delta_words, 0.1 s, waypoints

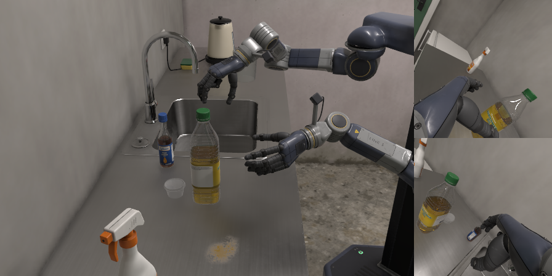R 11 505 1195, -25 96 -9, -91 -26 -32, 69, tips 15 5 124, 24 89 126, 7 89 125, -10 40 66, -22 39 59. L 102 551 965, -95 18 24, 24 -1 97, 96, tips 15 12 123, 21 -106 124, 3 -107 126, -12 -107 122, -28 -104 102. Camera 729, -2 47 88, 100 4 0

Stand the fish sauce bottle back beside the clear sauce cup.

R away 1 tipaway 0 open 1t500500500i500500500m500500500r500500500l500500500 L right 15 up 8 near 3 tipaway 0t500500500i500500501m500500500r500500500l500500500
